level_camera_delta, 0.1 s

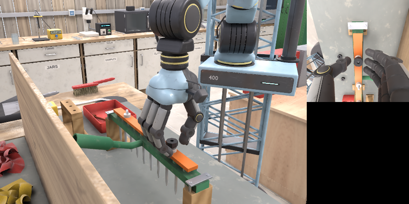R 43 317 575, 0 100 0, -89 0 -46, 39, tips 0 -32 176, 30 29 178, 0 30 178, -30 29 178. Camera 495, 0 36 93, 100 1 0

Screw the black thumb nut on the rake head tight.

R500499500500451500499t500500500i500500500m500500500r500500500
